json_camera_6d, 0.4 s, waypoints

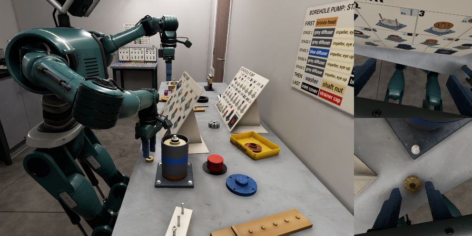R -103 125 799, -2 93 37, -37 33 -87, 38. L -35 -188 949, -1 93 37, 1 37 -93, 110. Base. Camera 457, 1 -93 -37
{"right": {"position": [-0.103, 0.125, 0.799], "rotation": [0.928, 0.157, -0.337, -0.371, 0.331, -0.867], "gripper": 0.038}, "left": {"position": [-0.035, -0.188, 0.949], "rotation": [1.000, 0.007, 0.018, 0.014, 0.369, -0.929], "gripper": 0.110}, "base": [0.000, 0.000, 0.000]}

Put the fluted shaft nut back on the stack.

{"right": {"position": [-0.102, 0.148, 0.809], "rotation": [0.928, 0.157, -0.338, -0.372, 0.331, -0.867], "gripper": 0.038}, "left": {"position": [-0.035, -0.188, 0.949], "rotation": [1.000, 0.007, 0.018, 0.014, 0.369, -0.929], "gripper": 0.110}, "base": [0.000, 0.000, 0.000]}
